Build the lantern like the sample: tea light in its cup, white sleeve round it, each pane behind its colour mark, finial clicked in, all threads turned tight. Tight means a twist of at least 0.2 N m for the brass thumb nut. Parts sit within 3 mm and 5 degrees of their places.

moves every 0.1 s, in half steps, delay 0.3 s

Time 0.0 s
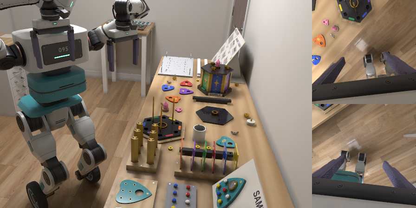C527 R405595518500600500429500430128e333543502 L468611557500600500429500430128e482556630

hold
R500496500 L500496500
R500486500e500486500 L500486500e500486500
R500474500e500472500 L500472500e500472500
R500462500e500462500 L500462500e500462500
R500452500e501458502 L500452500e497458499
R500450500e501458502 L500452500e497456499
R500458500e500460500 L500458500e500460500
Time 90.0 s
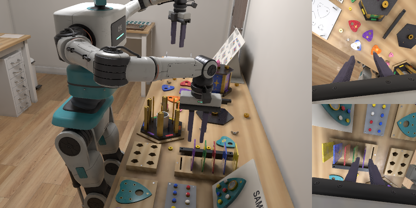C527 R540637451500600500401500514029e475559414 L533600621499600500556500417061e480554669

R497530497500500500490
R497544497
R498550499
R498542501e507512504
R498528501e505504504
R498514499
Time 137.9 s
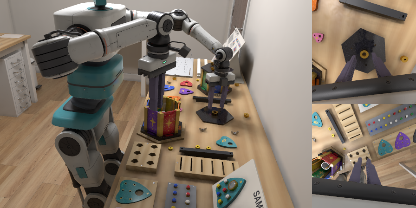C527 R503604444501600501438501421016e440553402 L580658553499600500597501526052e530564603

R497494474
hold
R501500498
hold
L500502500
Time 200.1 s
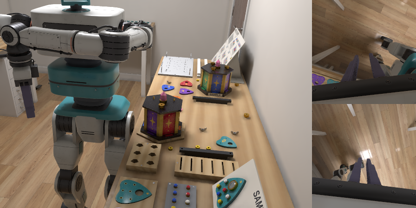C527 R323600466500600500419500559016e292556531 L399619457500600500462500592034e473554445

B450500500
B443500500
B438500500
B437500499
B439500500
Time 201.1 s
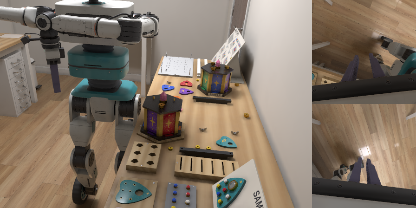C527 R330600520500600500419500559016e299556584 L406618511500600499462501592034e480554498

L499502496502500501500 B497500503
B501500513
B501500526
R503500499 B500500538
L502500501 B500500549
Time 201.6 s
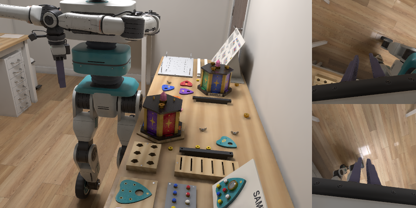C527 R331600525500600500418500557016e300556589 L408619517500600500460500592034e482554506

L503500499 B499500559
R501500498 B499500566
B500500571
B500500575
R501500498 B500500576
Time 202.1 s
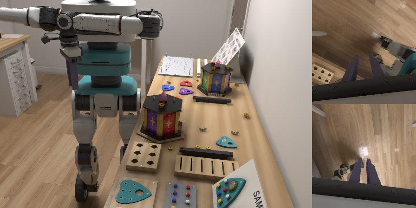C527 R348601506500600500409500541016e305556563 L425619513500600500443500582034e500554516

B500500575
B500500571
B500500565
R499500501 B500500558
B500500548
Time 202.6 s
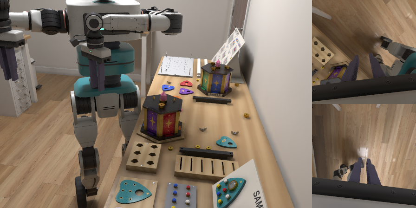C527 R379600484500600500401500513016e321556526 L450618513500600500422500563034e522554537

R498500501 B500500537
B500500525
R497500499 L497500499 B500500512
R497500499
hold
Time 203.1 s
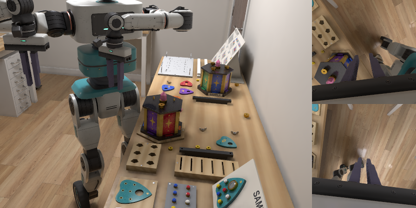C527 R399600476500600500400500497016e335556508 L465618516500600500413500549034e531554552

hold
hold
L506486501500498500500
L512474504500496500500
L539478508500486500500
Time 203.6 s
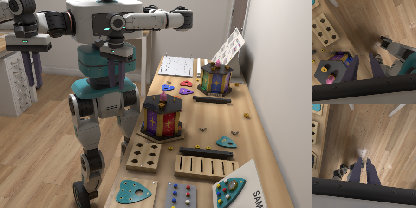C527 R399600476500600500400500496016e335556508 L465618516500600500413500549034e531554552

L569494515500476500500
L594510520500466500500
L609522525500462500500
L614526526502460499500
L614528526502460499500
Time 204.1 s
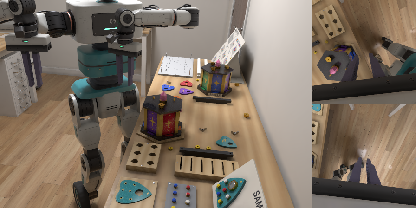C527 R399600476500600500400500496016e335556508 L479616519500600499406500533034e542553559

L614528526502460499500
L614526526500458500500
L614526526500458500500e553512585
L613528527502460499503e542512580
L613528524502460499500e535510580
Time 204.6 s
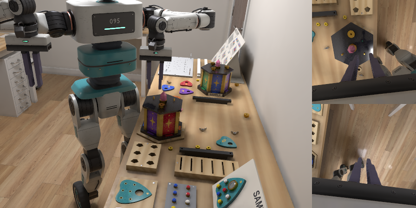C527 R399600476500600500400500496016e335556508 L510623526499600499400499495034e563558581

L614526526502460499500
L614524526501460497500
L613526524499460498500
L613528524500460500500
L614528526502460499500
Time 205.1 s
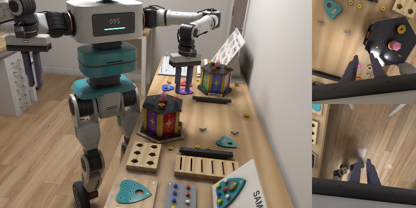C527 R399600476500600500400500496016e335556508 L541630534500600500409500458037e572562602

L614526526501460497500
L614526526499458498500
L613526524499458498500
L614528526502460499500e501500513
L615526523499460498500
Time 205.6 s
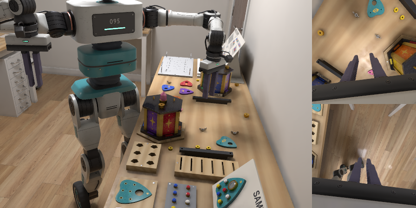C527 R399600476500600500400500496016e335556508 L572638541499600500432499427037e574565616

L615526523499460498503
L614528526501460497500
L611532524501460497500
L598542520499466498500
L579554516499472498500
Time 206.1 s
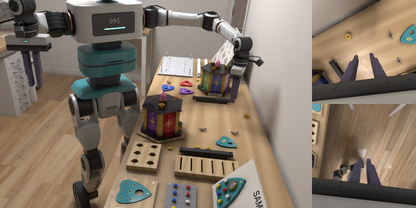C527 R399600476500600500400500496016e335556508 L603645548499600500464500407038e574567616

L549554509501482497500
L522544500501492497500
L506524498
hold
hold
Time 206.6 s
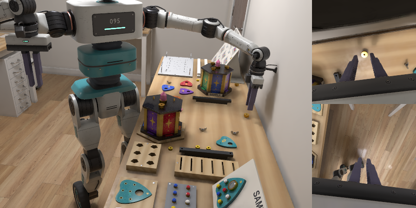C527 R399600476500600500400500496016e335556508 L621658552500600500486500401040e572574606

hold
L501500497
hold
L497506499500506500500
L491514501500518500500
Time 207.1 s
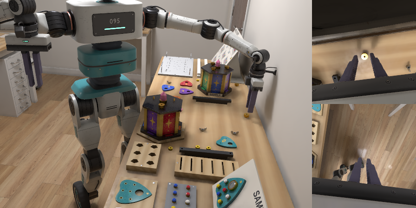C527 R399600476500600500400500496016e335556508 L621659552500600500486500401040e572574606

L491524501498522501500
L493532500498518501500
L496534500500512500495
L498530501
L500518500
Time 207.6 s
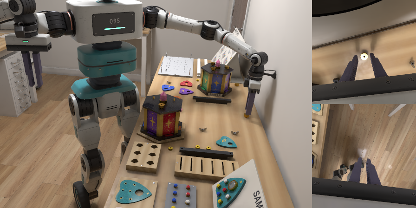C527 R399600476500600500400500496016e335556508 L620663552500600500473500404040e572576607

L499508498
hold
L500500500
L500500500500500500479
hold
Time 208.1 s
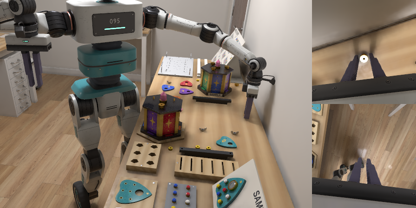C527 R399600476500600500400500496016e335556508 L620668552500600500471500404035e571579605

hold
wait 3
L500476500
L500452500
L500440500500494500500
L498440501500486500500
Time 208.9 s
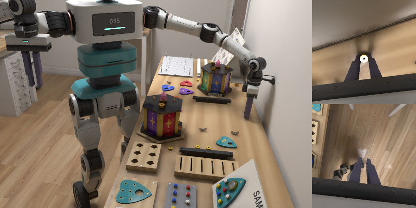C527 R399600476500600500400500496016e335556508 L619667552500600500471500404024e571578606

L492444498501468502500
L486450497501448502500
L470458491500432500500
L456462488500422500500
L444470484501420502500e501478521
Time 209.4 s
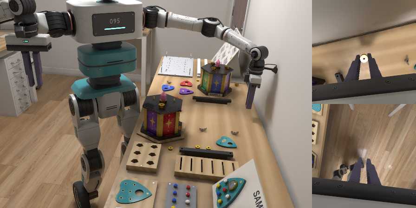C527 R399600476500600500400500496016e335556508 L619652552500600500488500401024e573571610

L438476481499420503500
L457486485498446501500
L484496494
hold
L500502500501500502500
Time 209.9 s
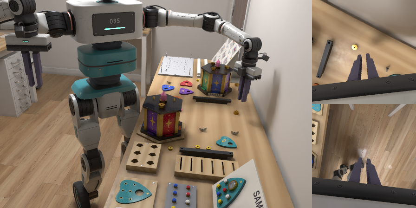C527 R399600476500600500400500496016e335556508 L605643547500600500555500416014e574566616

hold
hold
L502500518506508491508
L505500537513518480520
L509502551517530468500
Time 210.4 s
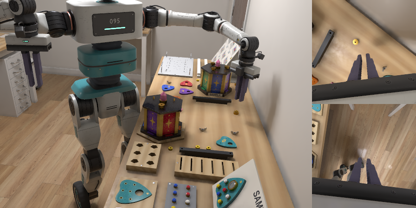C527 R399600476500600500400500496016e335556508 L605643547500600500558500419014e574567615

L513510556521538458525
L515530545521542451500
L516546528519544445500
L515556512515542445500
L513556501509540451500
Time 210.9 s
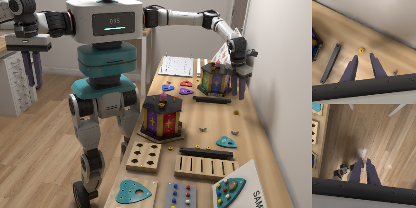C527 R399600476500600500400500496016e335556508 L607645558529595510536499407039e574566624

L509544496503530465500
L506528494501520476500
L502512496500510488500
L502504499500504496500
hold
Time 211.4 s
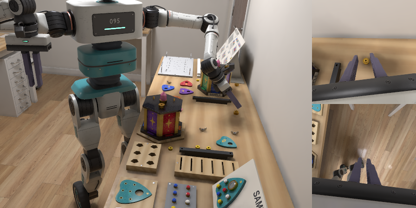C527 R399600476500600500400500496016e335556508 L610658561568573502503500400039e574573624

L500500500
hold
L499508498
L500516500
L501526502
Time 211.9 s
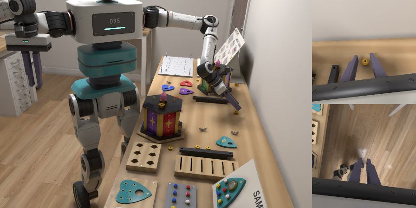C527 R399600476500600500400500496016e335556508 L610659560571571499499500400039e573573624

L501532502
L500526500
L499516498
L500508500
hold
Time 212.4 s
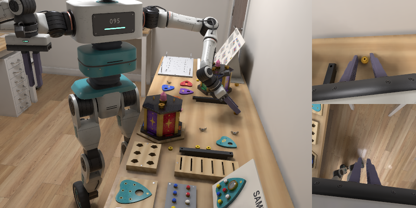C527 R399600476500600500400500496016e335556508 L610666560571571499499500400039e573576622

hold
L500500500501500502475
hold
hold
hold
hold
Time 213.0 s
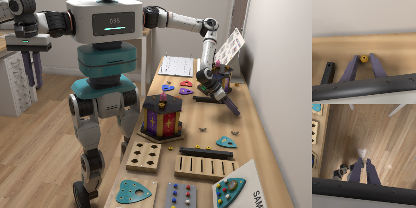C527 R399600476500600500400500496016e335556508 L610667560570571500499500400039e573576621

hold
hold
hold
hold
hold
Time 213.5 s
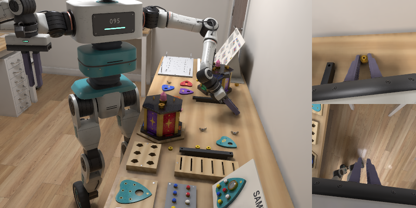C527 R399600476500600500400500496016e335556508 L610667560570571500499500400025e573576621

L500476500
L500454500
L497442499499500510500
L493440500500500522500
L482440505502498539500
L464444507503498556500
L442454509501500564500
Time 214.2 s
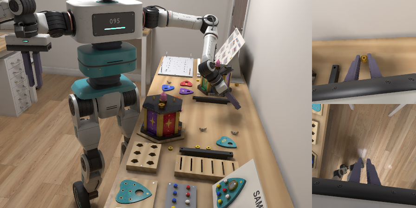C527 R399600476500600500400500496016e335556508 L610655560565576499499500400025e573571628

L422468512500500567500
Re502500499 L405484516500500567500e498486518
L393496519500500567500
L393506519500500567500
L400516519501500568500
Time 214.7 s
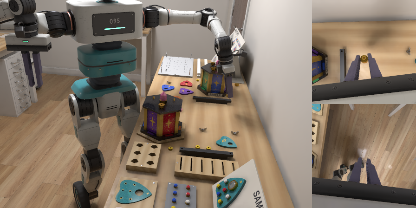C527 R399600476500600500400500496016e335556508 L592645563513599500499500400025e572565636

L417532515501500568500
L436546508502498565500
L458558506501498561500
L475564502500500552500
L487560501498500534500
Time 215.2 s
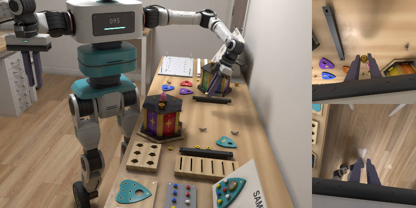C527 R399600476500600500400500496016e335556508 L568651567453588501499500400025e573569633

L496552500499500517500
L500536500
L502524499
L502512499
hold
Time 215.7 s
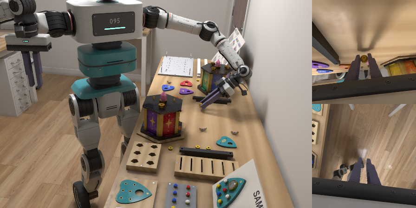C527 R399600476500600500400500496016e335556508 L565665568429570501499500400025e572581619

hold
hold
L500500500501500502515
hold
hold
hold
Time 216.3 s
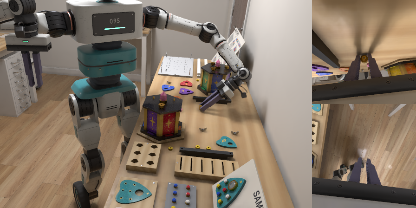C527 R399600476500600500400500496016e335556508 L565667568429571501499500400025e572581618

hold
hold
hold
hold
hold
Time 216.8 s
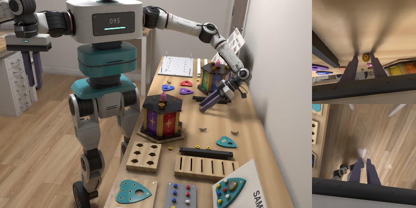C527 R399600476500600500400500496016e335556508 L565667568429570501499501400040e572582618

hold
L500476500
L501454502499500498500e507468522
L503444501498500489500
L503446501500500478500
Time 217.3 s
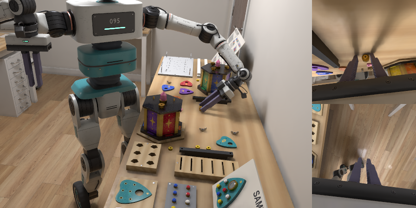C527 R399600476500600500400500496016e335556508 L565665568429570501499501400040e572581619

L507448500501500461500
L510450501500500445500
L502454499500500433500
L492460498500502426500
L481480496500502426500
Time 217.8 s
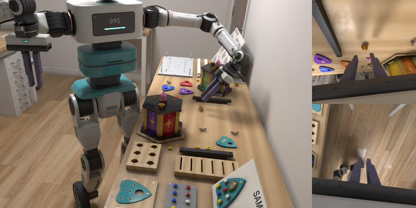C527 R399600476500600500400500496016e335556508 L567651568452588501499501400040e573568634

L473504496500500426500
L479528497500500426500
L493544497500502426500
L505554497498500427500e512530383
L512556497496500431500e499550370
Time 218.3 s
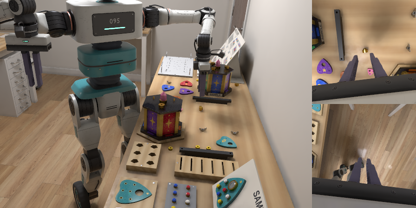C527 R399600476500600500400500496016e335556508 L562648567520598501499501400040e573566636

L514542496496502446500
L508528497498500463500
L504516500500500481500
L502506499500500493500
hold
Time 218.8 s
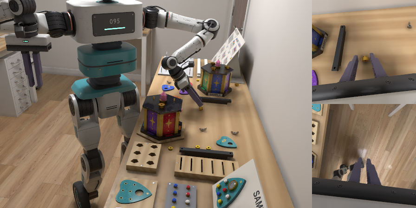C527 R399600476500600500400500496016e335556508 L564660567568573499499500400040e572578608

hold
L499498498
L501498497
L501512497
L500530500
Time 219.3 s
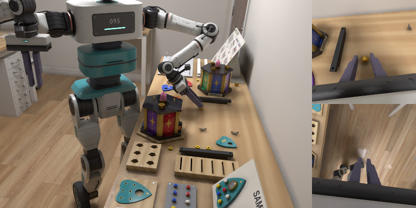C527 R399600476500600500400500496016e335556508 L564661566571571499499500400040e571579606

L500530500
L500520500
L500510500
L500504500
hold
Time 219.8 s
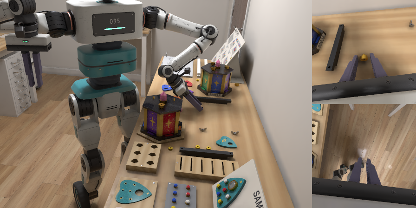C527 R399600476500600500400500496016e335556508 L564666566571571499499500400040e570582604

L500500500500500500475
hold
hold
hold
hold
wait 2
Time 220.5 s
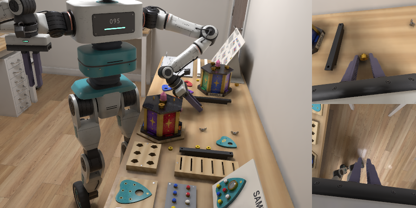C527 R399600476500600500400500496016e335556508 L564667566571571499499500400023e570582604

hold
L500476500
L500452500499500503500
L498438501500496507500
L497434502500488514500
L493426504500474529500
L490418507497462543500
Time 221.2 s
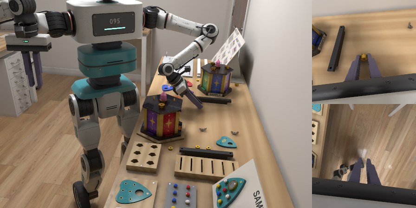C527 R399600476500600500400500496016e335556508 L564660566569572499499499400023e572577608

L486410504490456551500
L482410498484454553500
L471420485482454552500
L462436470478454550500
L450454452474454548500
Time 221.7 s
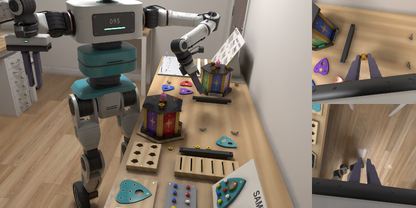C527 R399600476500600500400500496016e335556508 L562638567538592511529499404023e574564625

L440472434468456547500e496492519
L433486419463456543500e498500518
L428494411459454540500
L428498406456454535500
L432498406454454532500
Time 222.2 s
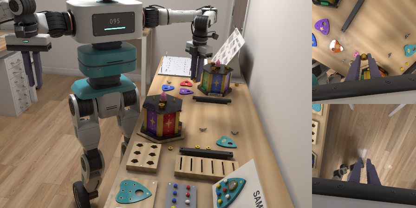C527 R399600476500600500400500496016e335556508 L549624554492599492566500425023e573562633

L436496408454456528500
L443494415455460522500
L454494437462470515500
L467496460475482509500
L481498481487492506500
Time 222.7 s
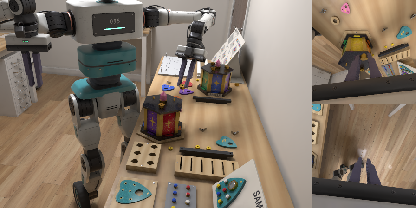C527 R399600476500600500400500496016e335556508 L531623529477582447592500460023e573567635

hold
hold
hold
hold
L498514501
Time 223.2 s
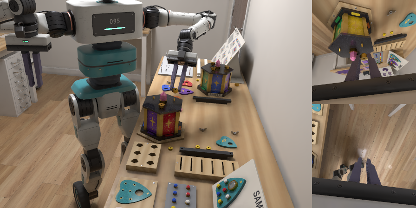C527 R399600476500600500400500496016e335556508 L526622522479570432596501472023e573569635

L499528503
L499532503
L499526503
L498514501
hold
